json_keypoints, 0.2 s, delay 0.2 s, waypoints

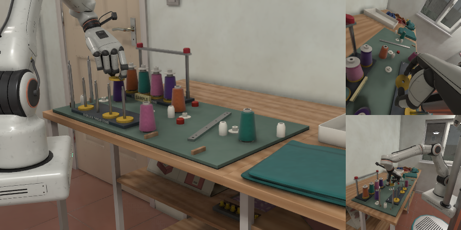R 343 485 131, 12 6 -99, 40 -92 0, 29, tips 23 31 156, 23 100 157, 9 64 89, -14 61 80, -31 60 73. Base. Camera 281 -1173 466, 15 95 -28, 99 -17 -3
{"arm": {"points": [328.8, 478.7, 249.5, 333.1, 508.0, 130.7, 352.8, 462.9, 130.5], "thumb": [23.0, 31.4, 155.6], "index": [23.3, 100.2, 156.9], "middle": [9.1, 63.7, 88.8], "ring": [-14.0, 60.8, 79.9], "little": [-31.0, 59.5, 72.6]}, "base": [0.0, 0.0, 0.000]}

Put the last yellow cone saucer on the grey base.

{"arm": {"points": [280.6, 451.5, 275.7, 295.3, 467.6, 156.6, 294.8, 434.6, 156.6], "thumb": [23.9, 39.7, 152.6], "index": [24.7, 92.0, 154.0], "middle": [9.1, 63.7, 88.7], "ring": [-14.3, 60.4, 80.3], "little": [-30.4, 59.5, 72.4]}, "base": [-0.3, 0.0, 0.000]}
